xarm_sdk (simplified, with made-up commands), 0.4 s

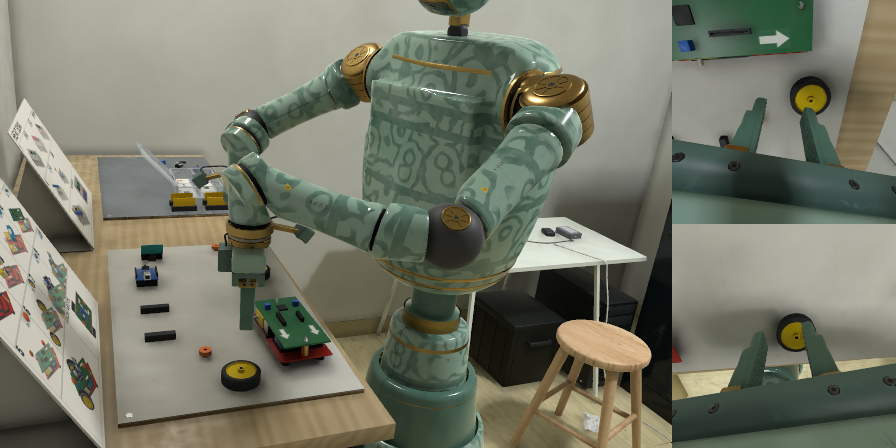R 366 -202 944, -1 0 -100, -13 -99 0, 38. L 508 85 950, -1 1 -100, 48 88 0, 38. Base. Camera 930 840 1410, -57 -75 -33, -81 58 9
right.set_servo_cartesian([365.7, -201.9, 943.6, 179.9, 0.7, -7.3])
right.set_gripper_position(293)
left.set_servo_cartesian([508.1, 85.0, 949.8, 179.8, -0.5, 151.5])
left.set_gripper_position(291)
base.move(0.0, 0.0, 0.0)

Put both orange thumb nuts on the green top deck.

right.set_servo_cartesian([350.3, -298.0, 944.8, 179.5, 0.7, -37.7])
left.set_servo_cartesian([547.3, 31.1, 931.5, 179.6, 0.1, 179.4])
base.move(0.0, -0.1, 0.0)
